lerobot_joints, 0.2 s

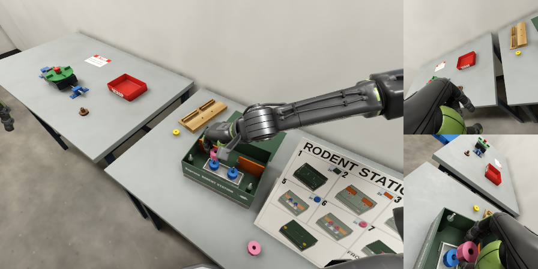R joints 102 48 -124 122 46 -40 63, 440 -127 128, 1 0 -100, 83 56 0, 26, tips 15 24 125, 24 65 125, 6 65 125, -10 43 56, -22 42 51. L joints 111 82 -91 117 91 -71 17, 434 331 333, 0 1 -100, -94 34 0, 11, tips 15 -29 124, 15 -65 126, 6 -44 74, -10 -40 66, -21 -39 59. Torso joints 462. Base. Camera 99 -14 628, 64 -13 -76, -20 -98 0
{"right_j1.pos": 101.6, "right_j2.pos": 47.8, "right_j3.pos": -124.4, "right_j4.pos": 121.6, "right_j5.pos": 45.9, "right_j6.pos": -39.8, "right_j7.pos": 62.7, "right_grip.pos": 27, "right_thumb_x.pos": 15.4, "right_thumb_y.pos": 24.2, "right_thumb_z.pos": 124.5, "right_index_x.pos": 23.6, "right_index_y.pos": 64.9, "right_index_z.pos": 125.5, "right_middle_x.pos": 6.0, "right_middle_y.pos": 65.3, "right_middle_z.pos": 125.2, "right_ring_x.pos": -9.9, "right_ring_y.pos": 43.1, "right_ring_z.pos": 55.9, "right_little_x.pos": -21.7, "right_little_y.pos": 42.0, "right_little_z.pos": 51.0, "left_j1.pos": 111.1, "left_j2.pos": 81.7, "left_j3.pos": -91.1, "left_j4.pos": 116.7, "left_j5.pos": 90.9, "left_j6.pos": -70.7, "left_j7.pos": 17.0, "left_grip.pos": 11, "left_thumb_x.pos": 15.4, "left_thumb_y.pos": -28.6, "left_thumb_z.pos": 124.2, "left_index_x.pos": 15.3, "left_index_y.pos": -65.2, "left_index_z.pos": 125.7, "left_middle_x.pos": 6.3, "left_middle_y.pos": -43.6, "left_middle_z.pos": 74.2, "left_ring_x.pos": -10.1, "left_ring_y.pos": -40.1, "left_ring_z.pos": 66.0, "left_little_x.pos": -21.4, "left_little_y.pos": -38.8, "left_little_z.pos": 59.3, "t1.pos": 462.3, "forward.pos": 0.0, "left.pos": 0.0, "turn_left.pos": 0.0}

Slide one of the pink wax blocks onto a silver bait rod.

{"right_j1.pos": 101.5, "right_j2.pos": 47.8, "right_j3.pos": -124.3, "right_j4.pos": 121.7, "right_j5.pos": 45.5, "right_j6.pos": -40.0, "right_j7.pos": 62.9, "right_grip.pos": 12, "right_thumb_x.pos": 16.4, "right_thumb_y.pos": 36.7, "right_thumb_z.pos": 122.0, "right_index_x.pos": 22.6, "right_index_y.pos": 58.0, "right_index_z.pos": 124.0, "right_middle_x.pos": 6.0, "right_middle_y.pos": 59.8, "right_middle_z.pos": 123.7, "right_ring_x.pos": -10.2, "right_ring_y.pos": 42.6, "right_ring_z.pos": 56.0, "right_little_x.pos": -21.1, "right_little_y.pos": 41.2, "right_little_z.pos": 51.6, "left_j1.pos": 111.2, "left_j2.pos": 81.7, "left_j3.pos": -91.1, "left_j4.pos": 116.7, "left_j5.pos": 90.9, "left_j6.pos": -70.8, "left_j7.pos": 17.0, "left_grip.pos": 11, "left_thumb_x.pos": 15.4, "left_thumb_y.pos": -28.4, "left_thumb_z.pos": 124.2, "left_index_x.pos": 15.1, "left_index_y.pos": -65.3, "left_index_z.pos": 125.7, "left_middle_x.pos": 6.3, "left_middle_y.pos": -43.5, "left_middle_z.pos": 74.1, "left_ring_x.pos": -10.2, "left_ring_y.pos": -40.0, "left_ring_z.pos": 65.8, "left_little_x.pos": -20.7, "left_little_y.pos": -38.9, "left_little_z.pos": 58.5, "t1.pos": 462.2, "forward.pos": 0.0, "left.pos": -0.2, "turn_left.pos": 0.0}
